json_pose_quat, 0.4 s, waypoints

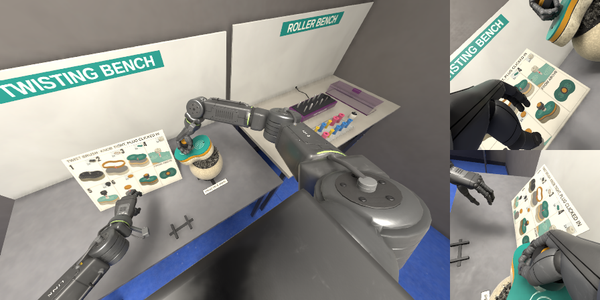R 533 -106 276, -43 3 -90, 61 75 -27, 0, tips 14 42 100, 17 53 104, 5 53 102, -10 59 99, -23 65 92. L 469 150 191, 43 -7 -90, -84 32 -43, 41, tips 12 -12 104, 20 -66 106, 5 -67 105, -8 -34 55, -18 -33 50. Base. Head -31 52. Camera 118 -37 790, 52 -32 -79, -52 -85 0
{"right": {"position": [0.533, -0.106, 0.276], "rotation": [0.214, -0.348, -0.911, 0.064], "gripper": 0.000, "thumb": [0.014, 0.042, 0.100], "index": [0.017, 0.053, 0.104], "middle": [0.005, 0.053, 0.102], "ring": [-0.010, 0.059, 0.099], "little": [-0.023, 0.065, 0.092]}, "left": {"position": [0.469, 0.150, 0.191], "rotation": [0.161, -0.561, 0.797, -0.156], "gripper": 0.041, "thumb": [0.012, -0.012, 0.104], "index": [0.020, -0.066, 0.106], "middle": [0.005, -0.067, 0.105], "ring": [-0.008, -0.034, 0.055], "little": [-0.018, -0.033, 0.050]}, "base": [0.000, 0.000, 0.000], "head": [-0.546, 0.907]}

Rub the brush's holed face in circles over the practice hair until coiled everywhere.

{"right": {"position": [0.506, -0.074, 0.257], "rotation": [0.203, -0.346, -0.914, 0.058], "gripper": 0.001, "thumb": [0.011, 0.062, 0.090], "index": [0.017, 0.047, 0.101], "middle": [0.004, 0.043, 0.099], "ring": [-0.009, 0.053, 0.098], "little": [-0.023, 0.062, 0.092]}, "left": {"rotation": [0.161, -0.561, 0.797, -0.155], "gripper": 0.042, "ring": [-0.008, -0.034, 0.054], "little": [-0.017, -0.033, 0.049]}, "head": [-0.545, 0.907]}
